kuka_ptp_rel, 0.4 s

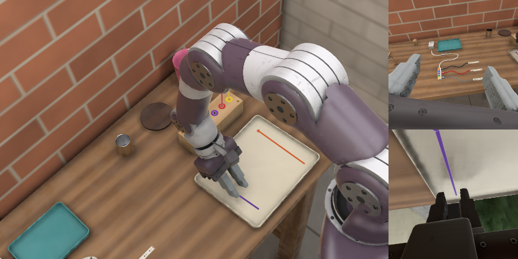R joints 46 64 33 68 -3 47 -1, 250 -396 47, -40 35 -84, -66 -75 0, 22. L joints 7 20 56 128 -53 -87 144, 336 44 300, 62 -73 -29, -78 -56 -27, 94. Torso joints 889. Camera 276 134 1098, 5 -55 -83, -100 3 -8

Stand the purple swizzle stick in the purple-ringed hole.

R: PTP_REL {A1 0.20, A2 4.04, A3 -0.68, A4 -3.07, A5 -0.16, A6 -0.31, A7 -0.04}
R: GRIP(14.4)
L: PTP_REL {A1 0.08, A2 0.02, A3 0.02, A4 -0.01, A5 -0.07, A6 0.00, A7 -0.04}
